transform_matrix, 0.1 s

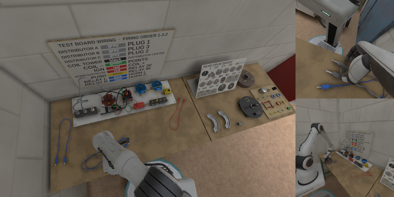R 316 301 16, 14 -18 -97, -99 -8 -12, 11, tips 24 44 154, 25 90 157, 9 62 105, -14 57 94, -31 55 85. Base. Camera 300 244 989, 42 -14 -89, -9 -99 11
matrix: 0.052 -0.989 0.136 0.316 -0.981 -0.076 -0.178 0.301 0.186 -0.124 -0.975 0.016; gripper: 0.011; thumb: 0.024 0.044 0.154; index: 0.025 0.090 0.157; middle: 0.009 0.062 0.105; ring: -0.014 0.057 0.094; little: -0.031 0.055 0.085
base: 0.000 0.000 0.000

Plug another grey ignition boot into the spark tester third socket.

matrix: 0.063 -0.990 0.126 0.314 -0.980 -0.085 -0.182 0.297 0.191 -0.112 -0.975 0.012; thumb: 0.025 0.043 0.154; index: 0.025 0.090 0.156; little: -0.030 0.055 0.085
